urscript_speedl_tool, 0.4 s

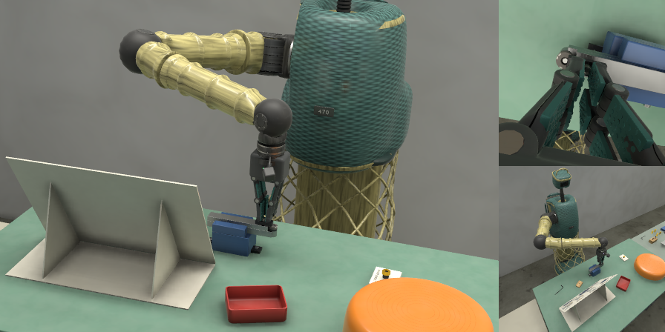R 76 798 1610, 0 100 1, -94 -1 34, 8. Camera 902, 2 39 92, 100 -4 0

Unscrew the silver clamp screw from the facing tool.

speedl(in_tool([0.008, 0.025, 0.000, 0.00, 0.00, -1.89]), a=5)
rq_move(254)
